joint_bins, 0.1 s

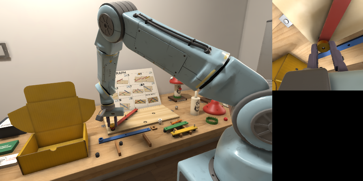R joints 49 54 -19 96 17 40 16, 319 -481 45, 0 0 -100, -94 34 0, 25. Torso joints 510. Base. Camera 377 144 403, -30 -91 -29, -94 33 -5

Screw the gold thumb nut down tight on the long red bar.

123 131 118 127 139 133 155 70 128 128 128 128
